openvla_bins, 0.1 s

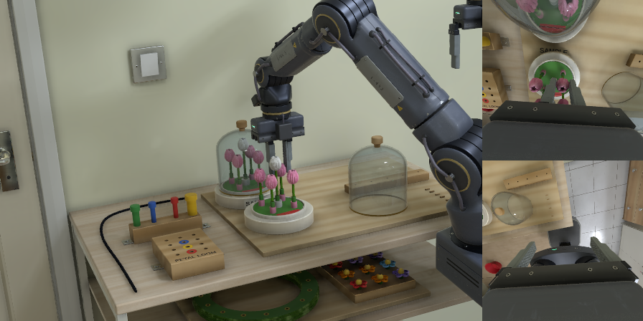R 522 -220 1665, 7 95 30, 97 -14 22, 110. L 88 17 1728, 7 95 30, 93 -17 32, 26. Base. Camera 673, -7 -95 -30

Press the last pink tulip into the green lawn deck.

128 128 128 128 128 128 255 128 129 128 128 128 128 47 128 128 128
